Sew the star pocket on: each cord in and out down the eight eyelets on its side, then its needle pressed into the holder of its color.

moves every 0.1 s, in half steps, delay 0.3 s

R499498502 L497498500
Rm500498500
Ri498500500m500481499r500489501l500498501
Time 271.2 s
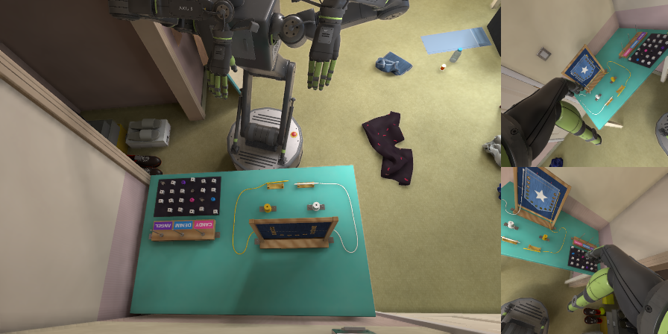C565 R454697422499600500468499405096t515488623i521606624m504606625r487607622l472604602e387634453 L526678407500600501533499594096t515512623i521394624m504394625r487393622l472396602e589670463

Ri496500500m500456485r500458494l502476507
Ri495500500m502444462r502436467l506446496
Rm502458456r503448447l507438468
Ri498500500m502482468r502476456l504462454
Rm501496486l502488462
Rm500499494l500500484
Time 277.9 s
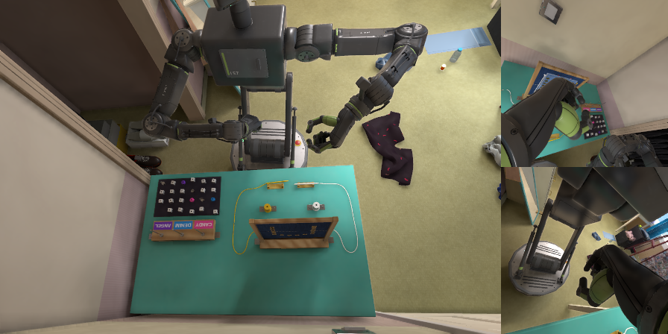C565 R467762403500600500540500592005t517532607i518561608m506544574r490540566l479539560e392719382 L521685350405530506499477597005t518468606i518438607m506457575r490460566l479461560e607686435

B551531562
B547528557
B542525551
B536521543
B529516534
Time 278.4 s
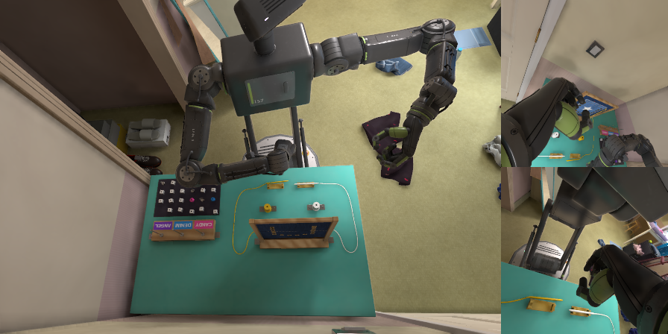C565 R496763376500600500518500598005t517532607i518561608m506544574r490540566l479539560e422719344 L561685337406529485477477595005t518468606i518438607m506457575r490460566l479461560e623686438

B521511524
B512506514
hold
hold
hold
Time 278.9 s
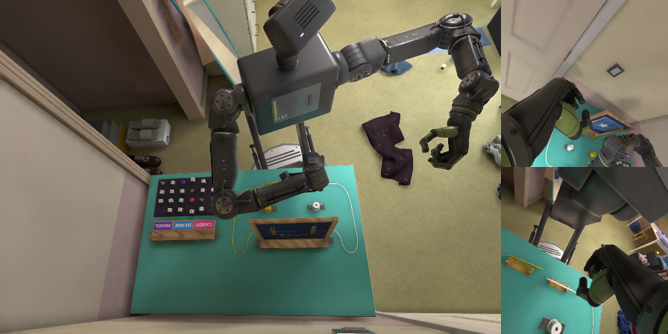C565 R519762361500600500503500600005t517532607i518561608m506544574r490540566l479539560e450719319 L588685333409529471463477590005t518468606i518438607m506457575r490460566l479461560e634686443

hold
L502502497500500500500
hold
hold
L495496504
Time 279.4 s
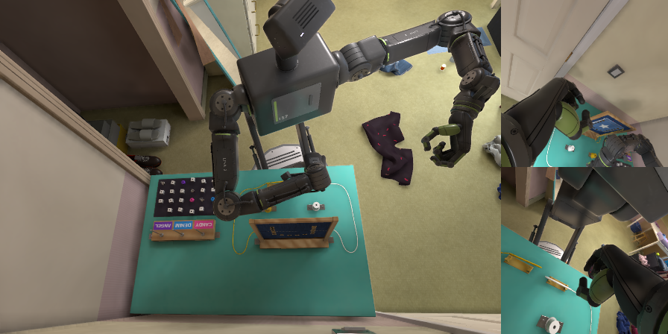C565 R519762362500600500502500600005t517532607i518561608m506544574r490540566l479539560e451719317 L588684334409530470463478590005t518468606i518438607m506457575r490460566l479461560e635686443

hold
hold
R497518500
R497538500500498500500
R496562502
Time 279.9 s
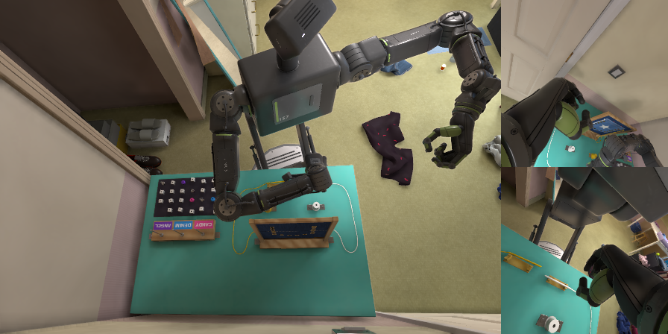C565 R520762361500600500502500600005t517532607i518561608m506544574r490540566l479539560e452719317 L589685333409530470463478590005t518468606i518438607m506457575r490460566l479461560e635686443

R497578505500498500500
R495584504500498500500
R495578504
R495560504498498499500
R496540502
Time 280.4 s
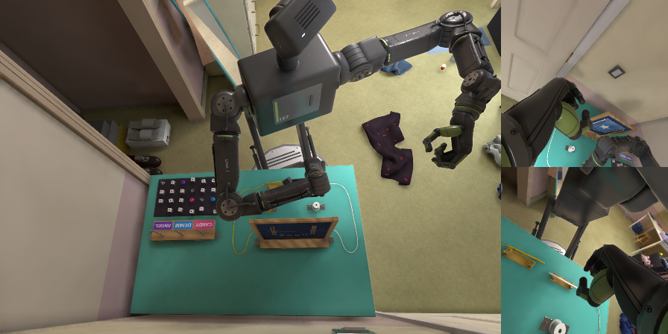C565 R519778361499600501501499600005t517532607i518561608m506544574r490540566l479539560e451728321 L589685333409530470463478590005t518468606i518438607m506457575r490460566l479461560e635686443

R497518500
R499504502
hold
hold
hold
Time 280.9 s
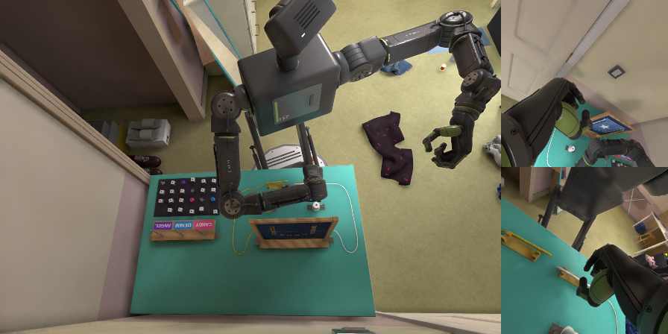C565 R519790361500600500500500600005t517532607i518561608m506544574r490540566l479539560e451732324 L589685333409530470463478590005t518468606i518438607m506457575r490460566l479461560e635686443

R500510500
R502524501e508506503
R500528503e509508504
R502524501501500498500
R499522502
R497518500
